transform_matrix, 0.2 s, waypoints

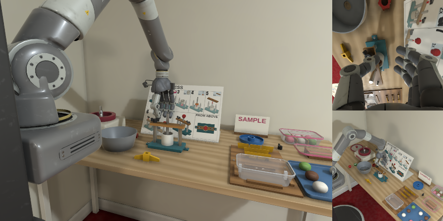R 612 -85 141, 0 0 -100, 98 -18 0, 40, tips 0 -33 176, 30 30 178, 0 31 178, -30 30 178. Base. Camera -242 -390 355, 93 31 -21, 32 -95 1
matrix: 0.183 0.983 -0.003 0.612 0.983 -0.183 -0.002 -0.085 -0.003 -0.003 -1.000 0.141; gripper: 0.040; thumb: 0.000 -0.033 0.176; index: 0.030 0.030 0.178; middle: 0.000 0.031 0.178; ring: -0.030 0.030 0.178
base: 0.000 0.000 0.000

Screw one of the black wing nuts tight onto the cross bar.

matrix: 0.178 0.984 0.000 0.585 0.984 -0.178 -0.003 -0.095 -0.003 0.001 -1.000 0.140; index: 0.030 0.029 0.178; middle: 0.000 0.032 0.178
base: 0.000 0.000 -0.001
